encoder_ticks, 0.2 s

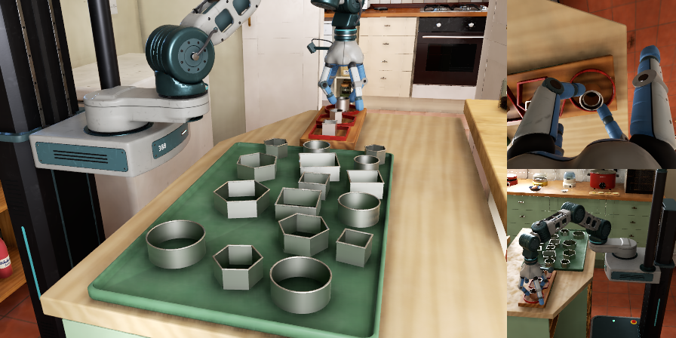R joints -3 -51 49 61 0 70 20, 518 418 64, 0 0 -100, 83 56 0, 36, tips 0 -28 157, 109 0 150, 0 27 157, -98 0 156. Torso joints 582. Base. Camera 673 -891 383, -29 88 -38, 95 30 -3
2009,1468,2602,2746,2051,2846,2277,36,0,-28,157,109,0,150,0,27,157,-98,0,156,582,0,0,2048

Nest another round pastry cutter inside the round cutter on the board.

2011,1466,2606,2749,2050,2836,2277,22,0,-20,154,109,0,150,0,16,152,-97,0,156,582,0,0,2048
